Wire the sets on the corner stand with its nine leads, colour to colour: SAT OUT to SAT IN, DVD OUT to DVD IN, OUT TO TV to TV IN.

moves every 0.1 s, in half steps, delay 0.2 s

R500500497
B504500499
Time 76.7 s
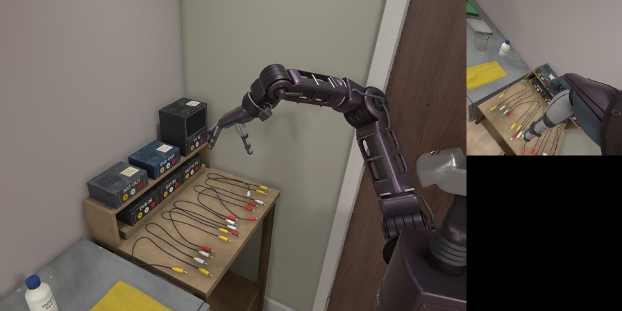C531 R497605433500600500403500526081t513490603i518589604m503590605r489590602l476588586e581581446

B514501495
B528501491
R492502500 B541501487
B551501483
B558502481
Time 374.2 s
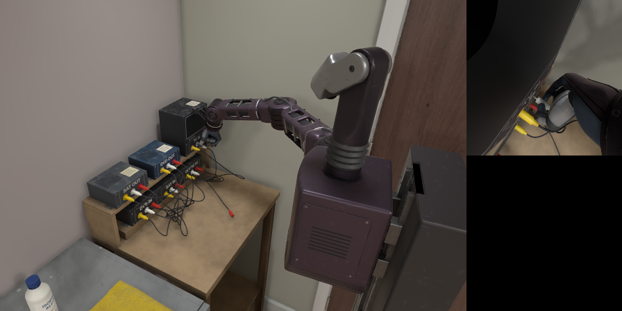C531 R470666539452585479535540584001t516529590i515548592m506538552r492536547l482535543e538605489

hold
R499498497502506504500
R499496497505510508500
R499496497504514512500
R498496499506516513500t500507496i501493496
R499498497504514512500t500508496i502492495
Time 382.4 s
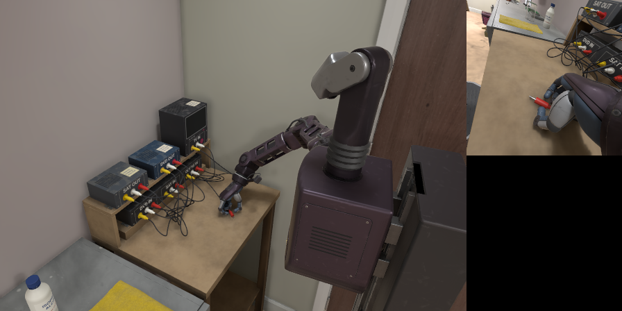C531 R500705486513594469407500463010t514523590i514556591m506537562r492534556l482533550e559621488

Rt500500501
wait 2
Rt500504500i500495500
hold
Rt500504500
Ri500495500
hold
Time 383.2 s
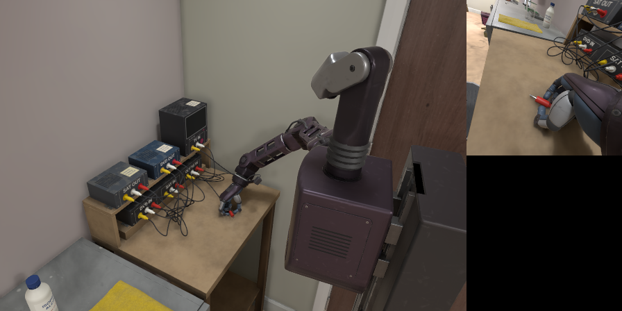C531 R500706486513594468407500463006t514526590i515552591m506537562r492534556l482533550e559622488

Rt500497500i501495500
Rt501502498i501497498m500500499r500500499l500500499
Rt501508496i502493495m500500497r500500497l500500498
Rt501511495i501492495
Rt500505498i500496498m500500497r500500498l501500498
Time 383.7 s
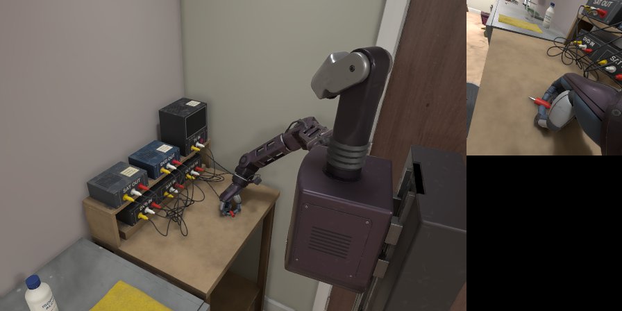C531 R500706486513594468407500463003t515526590i516547592m506537562r492534556l482533550e559622488

Rt501505499m500500497r500500498l501500498
R499496497r500500498
R498488499m500500497r500500498l500500498
R500478500501502498500r500500498l500500498
R499462506501510494500
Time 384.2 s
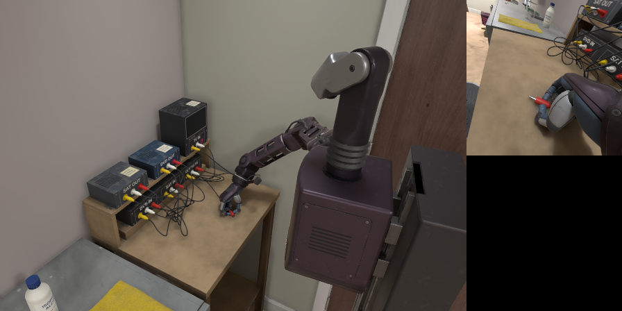C531 R500706486513594468407500463001t515528590i515547591m506537557r492534552l483533547e559622488

R495442516502522489500m500500498r500500498l500500498
R489424526501540482500
R481414535501558475500t500506497i501495497m500500498r500501498l500501499
R474414540499576474500t500507497i501493497m500501498l500501499
R469420544497590477500t501509496i502492496
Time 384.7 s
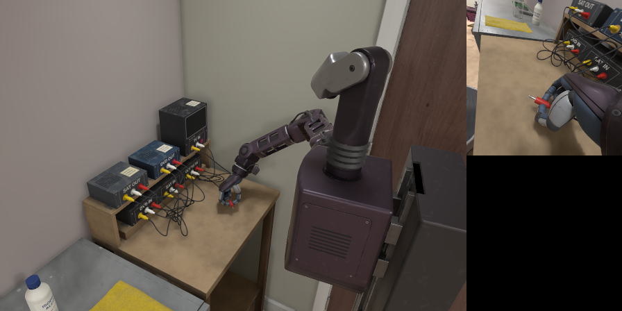C531 R499694489515593467403508478001t515528590i515548591m506537554r492534549l482533544e564614490

R468426551494600483500t502510495i502491495r499501499l500501499
R470434559494604490500t502511494i502490494
R473440568493606496500t502512494i501489493
R480444577494608499500r500501500
R487450588491606499500t502513494i503488493
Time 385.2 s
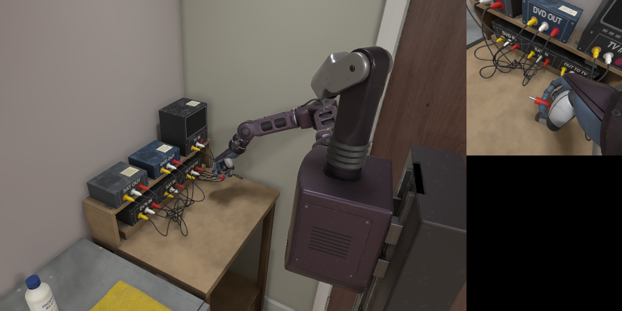C531 R491674502501590457419526552001t515529590i517547591m506538552r491535547l482535543e570605490

R496462597489602498500e478490506
R498474601488598500500e464490506
R497488596487592502500
R489500584487582502500
R479510567490568501500
